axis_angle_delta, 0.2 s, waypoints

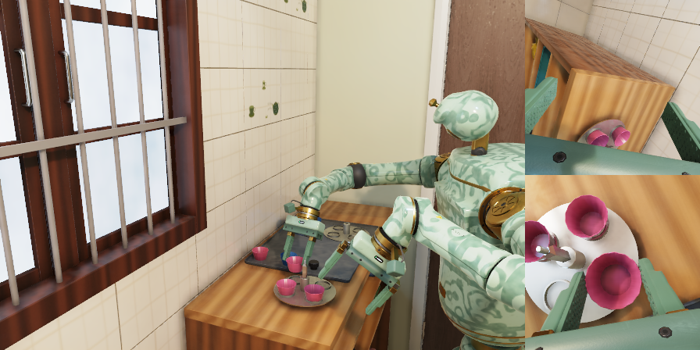R 567 -14 80, 24 45 -86, 89 -46 0, 54. L 441 313 164, 56 -8 -82, 82 -12 57, 110. Base. Camera 505 1149 609, 13 -96 -23, -99 -13 -1

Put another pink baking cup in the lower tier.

right position: -0.2 0.7 -1.6; rotation: 0.13 -0.03 0.99 3.5; gripper: 5.1
left position: 0.0 0.0 0.0
base: 0.0 0.0 0.0
